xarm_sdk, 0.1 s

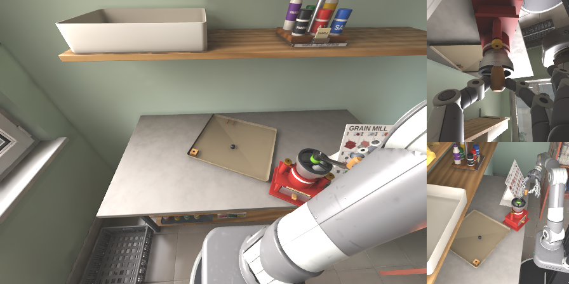R 283 -322 1107, 31 66 -69, -89 46 4, 21, tips 0 -24 175, 30 96 176, 0 21 177, -30 94 176. Base. Camera 20 153 1504, 68 -3 -73, -4 -100 0
arm.set_servo_cartesian([283.4, -322.2, 1107.4, 176.6, 46.6, -120.1])
arm.set_gripper_position(116)
arm.move_thumb(0.0, -23.5, 174.7)
arm.move_index(30.3, 95.7, 175.7)
arm.move_middle(0.0, 20.6, 177.4)
arm.move_ring(-30.3, 94.1, 175.9)
base.move(0.0, 0.0, 0.0)

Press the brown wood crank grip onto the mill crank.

arm.set_servo_cartesian([283.2, -322.4, 1107.7, 176.6, 46.6, -120.1])
arm.set_gripper_position(16)
arm.move_thumb(0.0, -26.5, 179.7)
arm.move_index(30.3, 103.7, 171.7)
arm.move_middle(0.0, 13.6, 177.3)
arm.move_ring(-30.3, 103.1, 171.9)
